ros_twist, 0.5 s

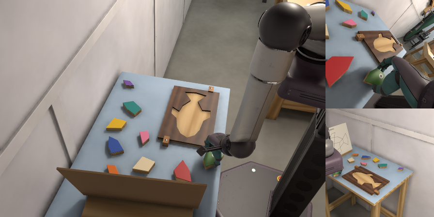R 273 266 34, 0 0 -100, 57 -82 0, 46, tips 15 16 124, 24 78 125, 6 77 125, -10 41 57, -21 41 52. Base. Camera 204 923 909, 26 -66 -71, -92 -38 1

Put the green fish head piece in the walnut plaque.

twist: {linear: {x: 0.049, y: -0.034, z: 0.056}, angular: {x: 0.00, y: -0.02, z: 1.08}}
gripper: {position: 0.031}
thumb: {thumb_x: 0.000, thumb_y: 0.000, thumb_z: 0.000}
index: {index_x: 0.000, index_y: 0.000, index_z: 0.000}
middle: {middle_x: 0.000, middle_y: 0.000, middle_z: 0.000}
ring: {ring_x: 0.001, ring_y: 0.003, ring_z: -0.001}
little: {little_x: 0.000, little_y: 0.000, little_z: 0.000}
cmd_vel: {linear: {x: 0.000, y: 0.000}, angular: {z: 0.000}}
